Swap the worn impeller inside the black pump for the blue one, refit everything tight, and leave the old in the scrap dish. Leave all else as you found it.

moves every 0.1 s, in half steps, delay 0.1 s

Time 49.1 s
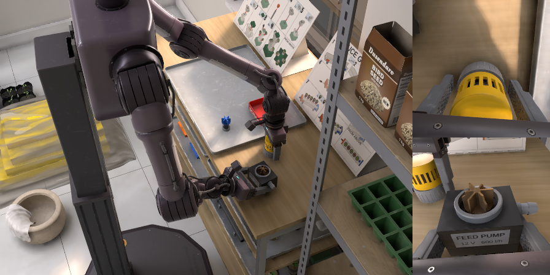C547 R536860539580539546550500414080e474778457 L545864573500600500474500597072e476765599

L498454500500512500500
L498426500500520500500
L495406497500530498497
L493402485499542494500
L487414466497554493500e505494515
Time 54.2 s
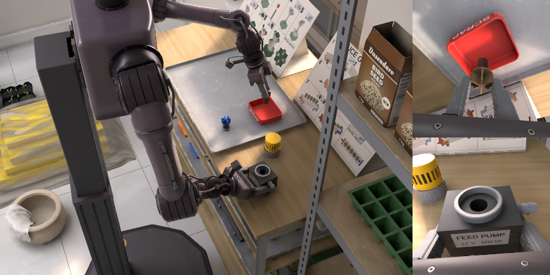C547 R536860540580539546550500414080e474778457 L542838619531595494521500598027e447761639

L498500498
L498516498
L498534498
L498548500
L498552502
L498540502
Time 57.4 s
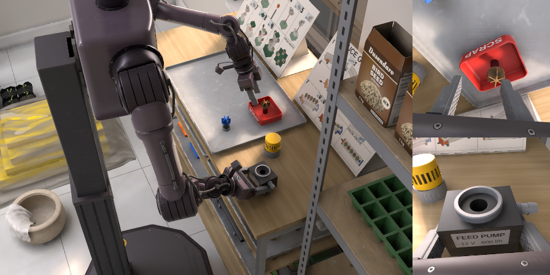C547 R536860540580539546550500414080e474778457 L531841613530595494518500598050e438762641

L409506452500494502500e448488514
L425506458500496502500
L445506470
L464504481498498500500
L482500489
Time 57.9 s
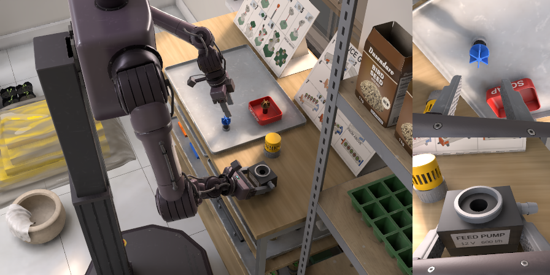C547 R536860540580539546550500414080e474778457 L509842602529596496513500599050e423759644

hold
hold
hold
L498512500
L498526502
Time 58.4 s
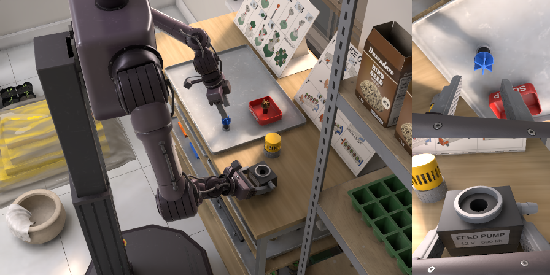C547 R536860540580539546550500414080e474778457 L507843601529596496513501599050e422759644

L498532502
L498532500502500500500
L498530498
L498524498
L498512498
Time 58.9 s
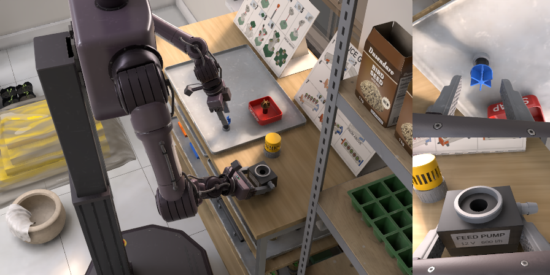C547 R536860540580539546550500414080e474778457 L507851601529596496512500599050e422761643

hold
hold
L498500498500500500473
hold
hold
hold
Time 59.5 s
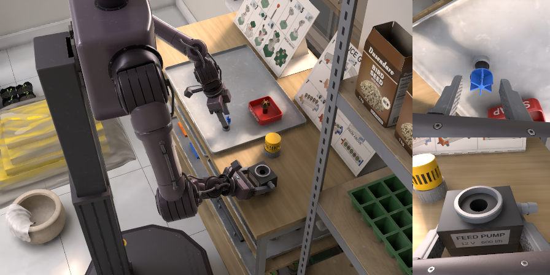C547 R536860540580539546550500414080e474778457 L507853601529596496512500599041e422761642

hold
hold
hold
L498498500500500500494
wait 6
L500482498
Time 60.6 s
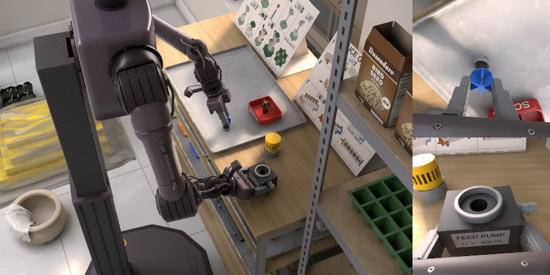C547 R536860540580539546550500414080e474778457 L507853601529596496512500599028e422761642

L500462498
L498442498
L498426492
L511420471500504500500
L524426444500510500500
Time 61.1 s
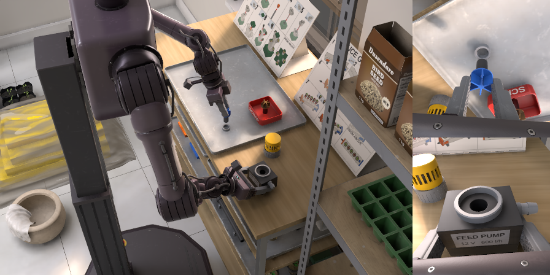C547 R536860540580539546550500414080e474778457 L507843601529596496512500599028e422759644

L537454415500516500500e568540460
L545482396500520500500
L548494389500522500500
L546494389500522500500
L544496390500522500500
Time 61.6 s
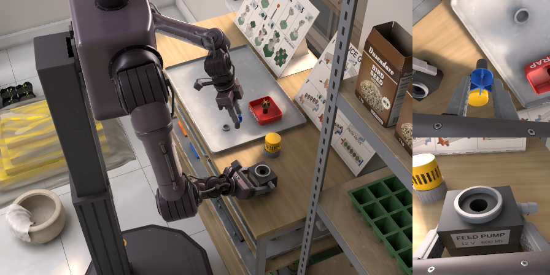C547 R536860540580539546550500414080e474778457 L517831578528596492528500596028e438769633

L544496392500522500500
L544494392500520500500
L543496396500520500500
L536502412500518498500
L528508433500514498500
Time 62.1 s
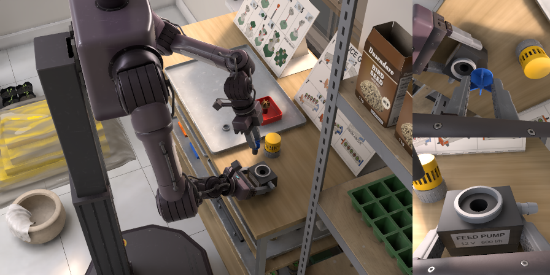C547 R536860540580539546550500414080e474778457 L529830551526596487545500589028e459773612

L515516462
L504522487
L498516498
L496504503
hold
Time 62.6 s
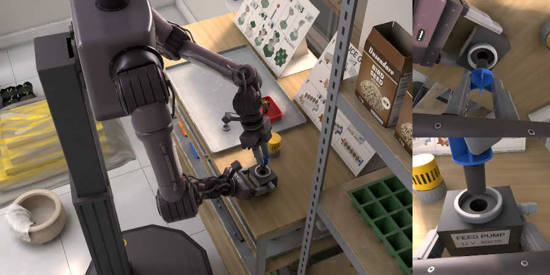C547 R536860539580539546550500414080e474778457 L535835538525596485552500585028e464772607

hold
hold
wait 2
L496498503
hold
hold
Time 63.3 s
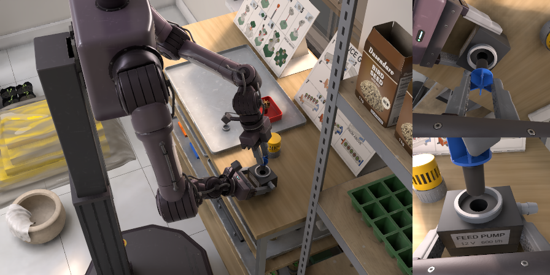C547 R536860539580539546550500414080e474778457 L534835539525596485552500585028e464772607

L498500500500502500500
hold
L498504500
L498512500
L498520500
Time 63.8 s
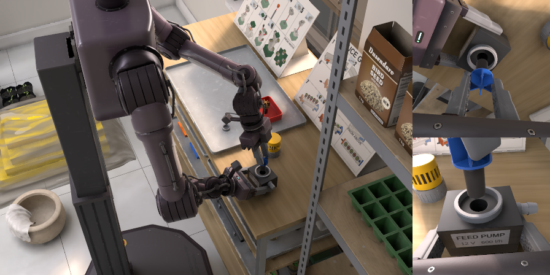C547 R536860539580539546550500414080e474778457 L535836539525596485553500585028e464772607

L496522501
L496524501
L498528500
L498532500
L498532500
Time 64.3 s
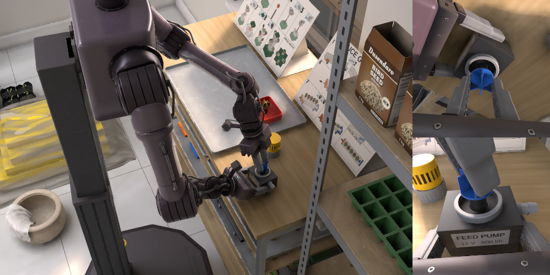C547 R536860539580539546550500414080e474778457 L535843538525596485553500585028e464772608

L496524503
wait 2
L498498500
hold
L498498500500500500520
hold
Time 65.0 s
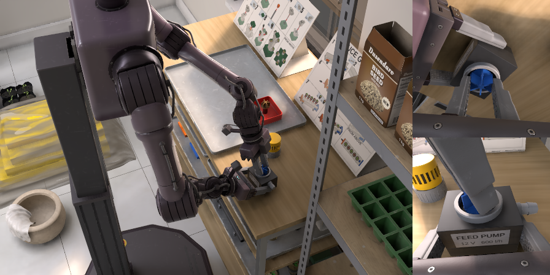C547 R536860539580539546550500414080e474778457 L535848539525596485553500585028e464772607

hold
hold
hold
hold
L498488500
L498470500e505496503
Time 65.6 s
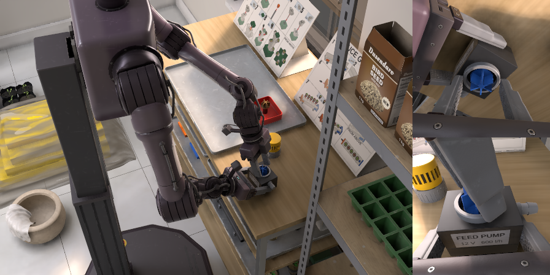C547 R536860539580539546550500414080e474778457 L535848539525596485553500585048e464772607

L501458514500492502505e504498501
L507452535502478508500e500502492
L517468566503458516516e502504479
L529494598503438524500e513500473
L530514612504430530509
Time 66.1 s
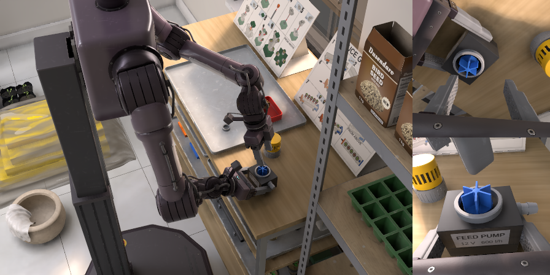C547 R536860539580539546550500414080e474778457 L537838546521597490537501593064e464772606

L529516608505434527500
L521512586504446522503
L511506559503462514500
L505502534502478508500
L501500514503490504500
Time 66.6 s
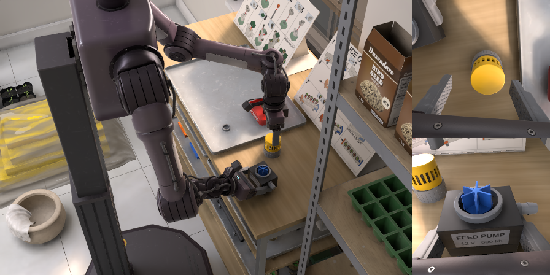C547 R536860540580539546550500414080e474778457 L544842572502600499483501598076e471769601

L498498502
hold
hold
L500512500
L500528500
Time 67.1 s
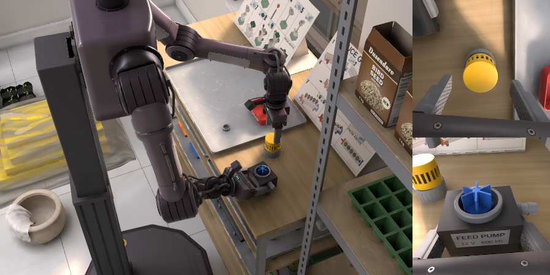C547 R536860539580539546550500414080e474778457 L545842573500600500478500598076e472769601

L498546498
L498558498
L498564500
L498560500
L498546500
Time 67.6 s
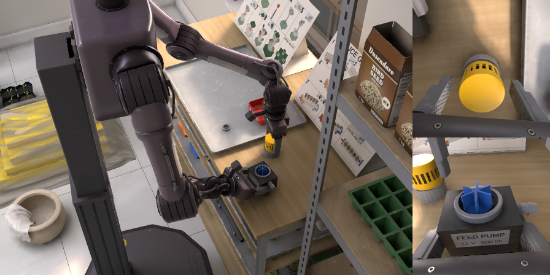C547 R536860540580539546550500414080e474778457 L545856573499600500478500598076e473768601

L498530500
L496514501
L496502501
hold
L498498500500500500469
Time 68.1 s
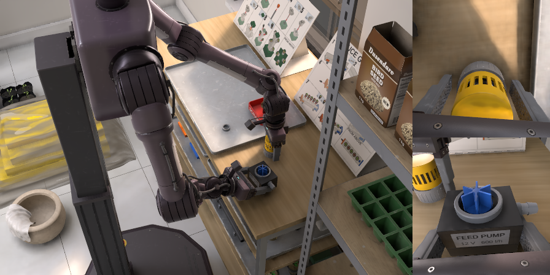C547 R536860539580539546550500414080e474778457 L545864573500600500478500598076e475767599

hold
hold
hold
L496498501
hold
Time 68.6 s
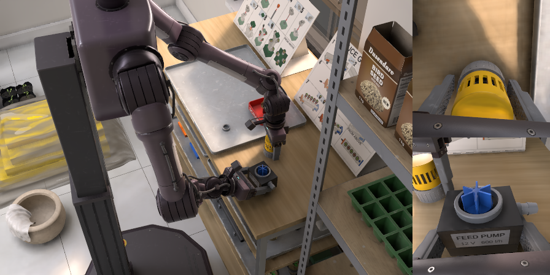C547 R536860539580539546550500414080e474778457 L545864573500600500478500598069e475767598

hold
hold
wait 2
L496478501500494500500
L495454497500486500500
L494424489498476500500
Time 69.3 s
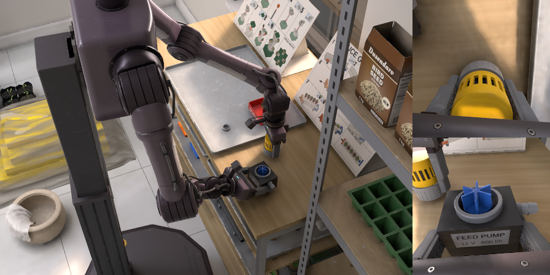C547 R536860539580539546550500414080e474778457 L545861573500600500475500597057e474768599

L491410483498470500500e485510495
L494438491500478500500e504496499
Le522482510
L500496500e530476517
L500498500500500500500e528474517
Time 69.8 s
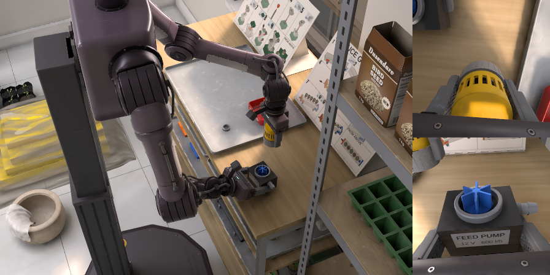C547 R536860539580539546550500414080e474778457 L544847571500600500459500591057e472769601

Le526474517
L489490484500490500500e519482504
L474470442500460500500e501504473
L464456401500440500500e491520441
L461462383500436500500
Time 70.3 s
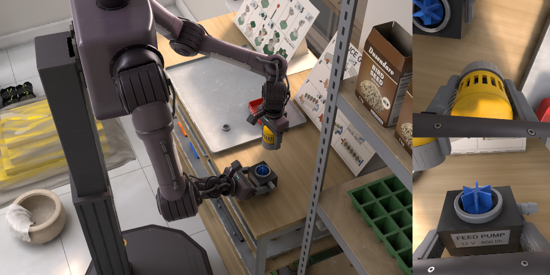C547 R536860540580539546550500414080e474778457 L543844565500600500447500585057e476765602

L465478391500440500500
L469494414500452500500
L479510445500468500500
L489526476e488508488
L495528497e488508500
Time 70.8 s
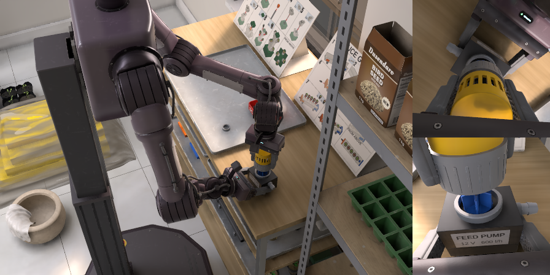C547 R536860539580539546550500414080e474778457 L535841539500600501413500549057e471770585

L496516503
hold
L496498501500498500500
hold
hold
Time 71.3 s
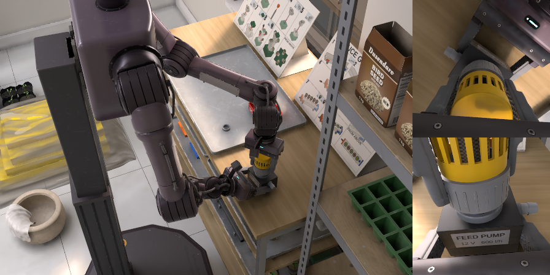C547 R536860539580539546550500414080e474778457 L534844539500600500413500549057e469772585

L498506502
L498514502
L498516502
L498514502
hold
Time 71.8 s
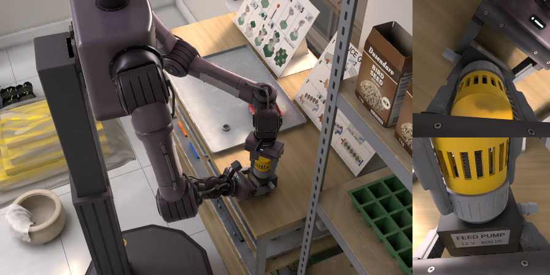C547 R536860539580539546550500414080e474778457 L534847539500600500413500549057e470771586

hold
hold
L496500501500530498500
L498500500500562498500
L498500500500586500500
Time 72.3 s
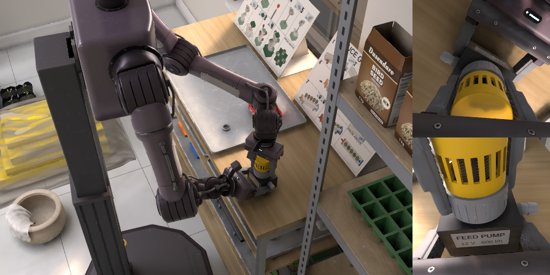C547 R536860539580539546550499414080e474778457 L534848539500600500421500562057e471771587

L498500500500600500500
L498500498500606498500
L498500498500606498500e535470512
L498498498500606500500
L498498498500606500500
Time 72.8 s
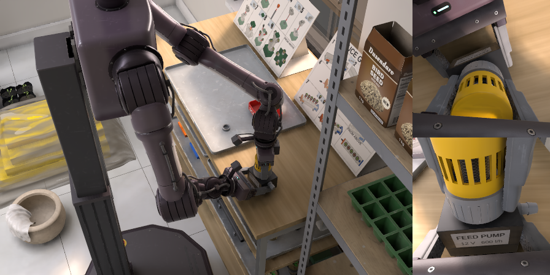C547 R536860539580539546550500414080e474778457 L535848539500600500506500600057e479764590

L496498499498606500500
L496498499498606500500
L496498499500606500500
L496498499500606500500
L496498499498606500500
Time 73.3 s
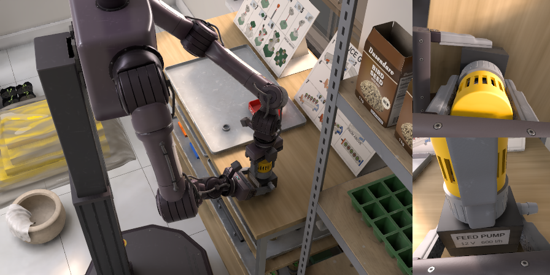C547 R536860539580539546550500414080e474778457 L534848538500600500588500547057e486757591

L496498499498608500500
L496498499500608500500
L496498499500606500500
L496498501500606500500e520470496
L496498501500604500500
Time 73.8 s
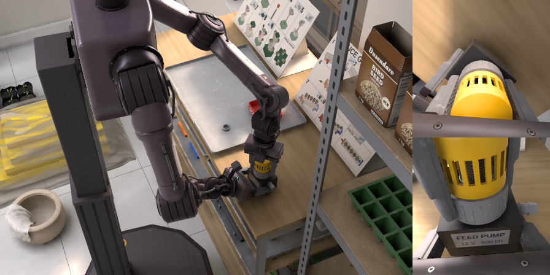C547 R536860539580539546550500414080e474778457 L534848538500600500586500449057e491751592

L496498501500590500500
L496498501500572500512
L496498501500542500500
hold
hold
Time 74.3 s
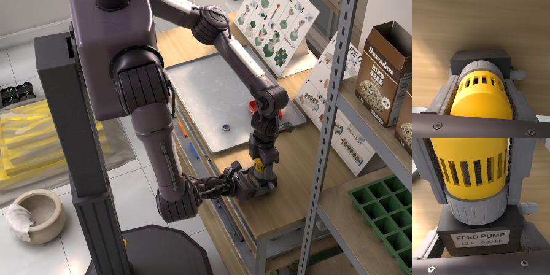C547 R536860539580539546550500414080e474778457 L534848538500600500538500408058e494745591

hold
hold
L498498502500494500500
L496498503500470500500
L496498503500442500500
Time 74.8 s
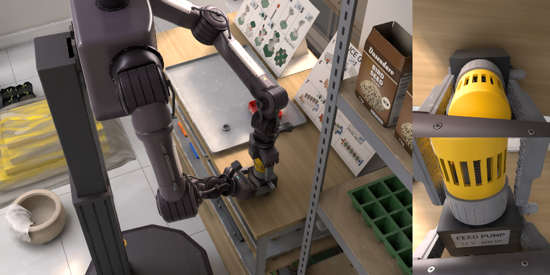C547 R536860539580539546550500414080e474778457 L534848538500600500543500410069e494745591

L496498503500416500500
L498498500500400498500
L496500501500396500500
L496500503500394500500
L498498502500392500500
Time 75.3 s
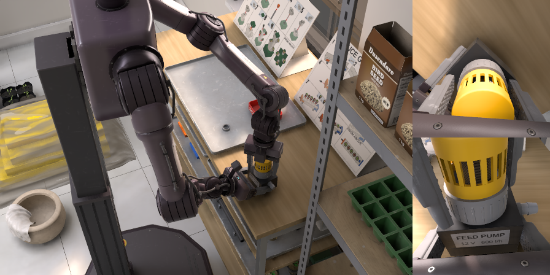C547 R536860539580539546550500414080e474778457 L534848538500600500597500474069e490751592

L498498502500394500500
L496498501500394500500
L496498501500394500500e485518497
L496498501500394500500
L498498500500392500500
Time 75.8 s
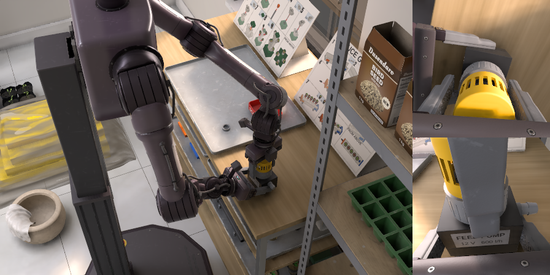C547 R536860539580539546550500414080e474778457 L534848538500600500573500569069e485758592

L496500501500392500500
L496500501500394500500
L496498503500394498500
L498498502500394498500
L498498502500394500500e477520486
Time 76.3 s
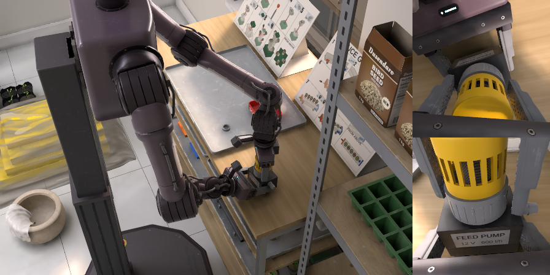C547 R536860539580539546550500414080e474778457 L534848538500600500479500598069e478765590

L496498501500396500500
L498498500500410500500
L496498501500430500476
L496498501500460500500
hold
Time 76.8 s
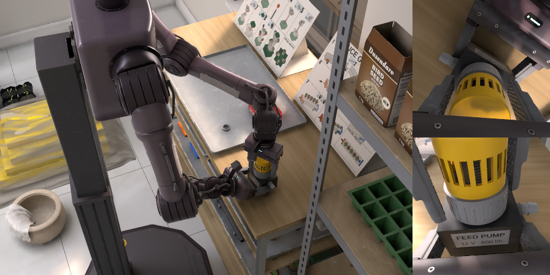C547 R536860539580539546550500414080e474778457 L534849538499600500414500551069e470771586

hold
hold
hold
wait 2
L496498503500528498500
L496498501500558498500e529480511
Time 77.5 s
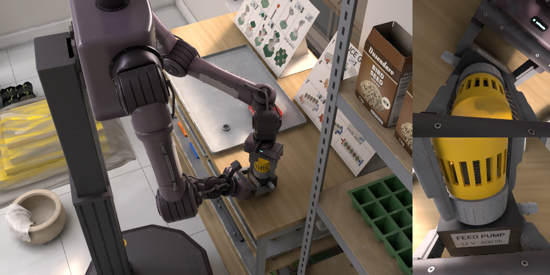C547 R536860539580539546550500414080e474778457 L534848538500600500413500549058e470772586

L498498502502580500500
L498498502502596500500
L498498500500602500500
L496498501500600498500
L496498501500600498500
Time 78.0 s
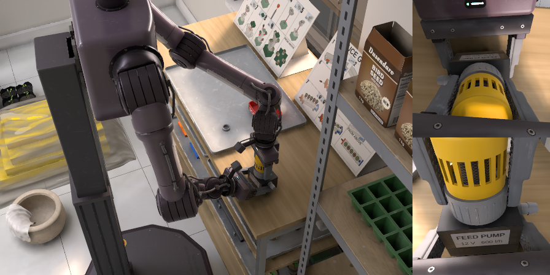C547 R536860539580539546550500414080e474778457 L534849538500600500472500596058e477765589

L496498501500602500500
L498498500500602500500
L498498498498600500500
L498498498498600500500
L498498498498602498500
